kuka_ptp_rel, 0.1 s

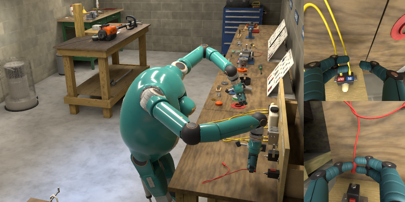R joints 74 62 -53 85 76 -103 -55, 521 -347 73, -4 -19 -98, -1 98 -19, 2, tips 0 -11 129, 12 8 131, -12 9 131. L joints 75 95 -67 129 70 -69 -30, 444 351 106, 41 11 -91, -3 99 10, 21, tips 0 19 130, 12 -18 131, -12 -19 130. Torso joints 471. Base. Camera 526 -1688 954, -30 87 -38, 95 31 -3

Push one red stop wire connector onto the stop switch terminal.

R: PTP_REL {A1 0.45, A2 -0.47, A3 -0.30, A4 -1.26, A5 -0.26, A6 0.15, A7 -2.22}
R: GRIP(0.0)
L: GRIP(20.9)
